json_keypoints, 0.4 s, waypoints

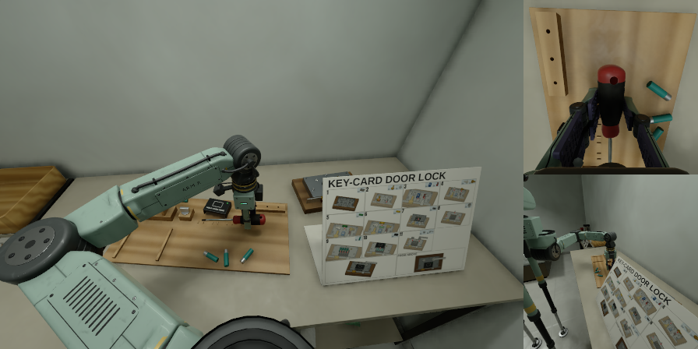R 622 -7 839, 0 -2 -100, -99 14 0, 32. Base. Camera 239 -9 1358, 74 -8 -66, -10 -99 0
{"arm": {"points": [621.8, -4.6, 958.7, 647.5, -10.3, 838.7, 595.7, -2.8, 838.7]}, "base": [0.0, 0.0, 0.000]}

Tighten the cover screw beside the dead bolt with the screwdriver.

{"arm": {"points": [721.2, -81.2, 984.6, 752.3, -106.4, 868.8, 704.5, -117.5, 868.8]}, "base": [-0.1, 0.2, 0.000]}
